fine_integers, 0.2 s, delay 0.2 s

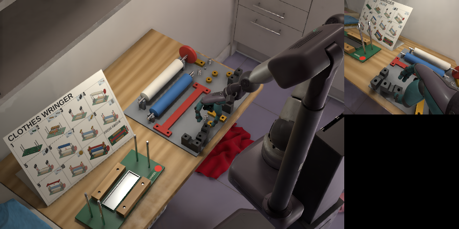R 388 32 90, -14 32 -94, 91 40 0, 39, tips 15 20 124, 24 74 126, 6 74 125, -10 40 66, -22 39 60. Base. Camera -411 837 1534, 49 -39 -78, -62 -78 0
38839,3150,9042,-15447,-23681,-2756,3865,1476,2021,12420,2364,7383,12562,612,7389,12548,-991,4002,6610,-2155,3924,5955,0,0,0

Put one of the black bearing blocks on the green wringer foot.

38858,3116,8554,-15482,-23760,-2761,3839,1448,1978,12418,2366,7365,12559,613,7372,12543,-992,4004,6593,-2131,3921,5926,-13,5,0
